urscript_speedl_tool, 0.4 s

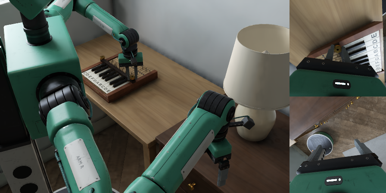R 141 766 666, 0 100 0, 33 0 -94, 110. L -112 966 1412, 0 100 1, -100 0 -4, 24. Base. Camera 1824, -3 61 79, 100 5 0

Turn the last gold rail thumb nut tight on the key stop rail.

speedl(in_tool([0.000, 0.000, 0.000, 0.00, 0.00, 0.00]), a=5) # right
rq_move(0) # right
speedl(in_tool([0.001, 0.000, 0.000, 0.01, 0.00, 2.05]), a=5) # left
rq_move(213) # left
set_base([0.000, 0.000, 0.000])
